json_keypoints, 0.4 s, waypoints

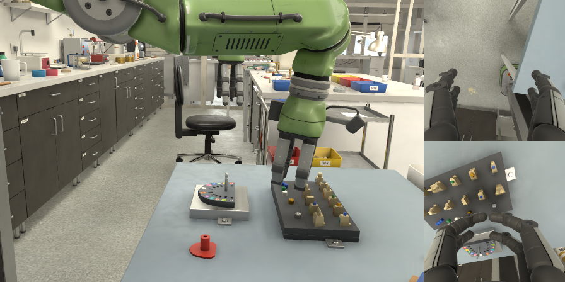R 492 -144 74, -11 5 -99, -40 -92 0, 2, tips 18 -19 139, 18 -1 136, -18 -2 135, -18 -47 140. L 453 332 157, 0 0 -100, 0 -100 0, 126, tips 18 74 147, 18 -74 147, -18 -74 147, -18 74 147. Base. Camera 307 -755 298, 9 97 -24, 100 -9 2
{"right": {"points": [505.7, -150.5, 192.7, 496.8, -133.9, 73.7, 487.9, -154.4, 73.6], "thumb": [18.4, -19.2, 138.6], "index": [18.4, -0.9, 136.2], "middle": [-18.4, -1.6, 135.4], "ring": [-18.4, -46.9, 139.5]}, "left": {"points": [453.5, 332.3, 277.1, 453.4, 259.3, 157.0, 453.5, 405.4, 157.1], "thumb": [18.4, 74.0, 146.6], "index": [18.4, -74.1, 146.5], "middle": [-18.4, -74.1, 146.5], "ring": [-18.4, 74.1, 146.5]}, "base": [0.0, 0.0, 0.000]}

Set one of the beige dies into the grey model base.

{"right": {"points": [506.2, -147.2, 201.1, 497.5, -130.0, 82.0, 488.1, -151.7, 82.0], "thumb": [18.4, -19.5, 138.5], "index": [18.4, 0.4, 139.8], "middle": [-18.4, 1.8, 140.0], "ring": [-18.4, -57.6, 140.5]}, "left": {"points": [453.2, 331.7, 277.3, 453.0, 258.8, 157.3, 453.1, 404.9, 157.4]}, "base": [0.4, -0.6, 0.000]}
